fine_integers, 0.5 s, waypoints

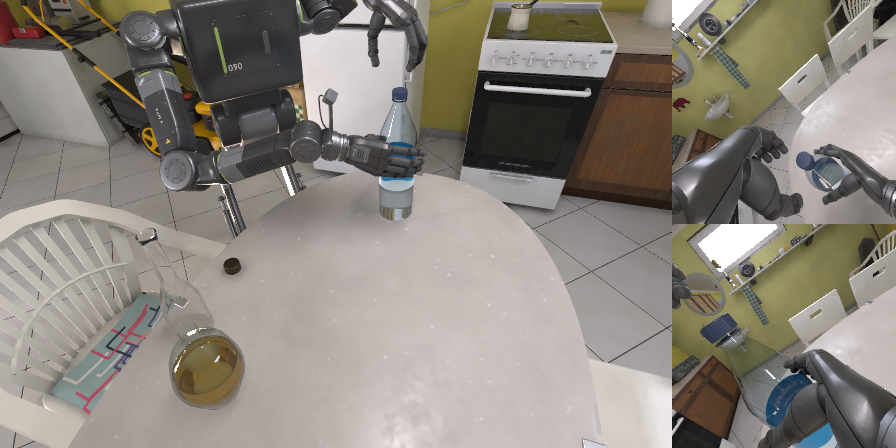R 451 232 916, -26 90 -34, 96 27 0, 96, tips 15 -13 123, 22 104 125, 4 106 126, -13 107 122, -28 103 103. L 420 222 1100, 0 -1 -100, -78 -63 0, 60, tips 15 -10 124, 21 -84 126, 4 -84 126, -13 -85 122, -27 -87 109. Camera 1121 -207 1376, -71 28 -65, 41 91 -7
45065,23193,91569,-12167,-16086,-8484,9600,1473,-1291,12263,2158,10424,12470,414,10594,12564,-1294,10655,12171,-2758,10297,10300,42002,22230,110022,28321,-13490,32,5950,1509,-958,12409,2134,-8386,12553,411,-8431,12551,-1268,-8492,12186,-2730,-8652,10944

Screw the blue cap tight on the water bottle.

45118,22967,91632,-12167,-16088,-8476,9600,1573,-1291,12263,2158,10924,12270,420,10631,12558,-1285,10623,12220,-2790,10489,10235,38456,22434,111281,29653,-10292,-63,5946,1520,-948,12406,2132,-8405,12553,413,-8449,12553,-1265,-8503,12109,-2720,-8650,10945
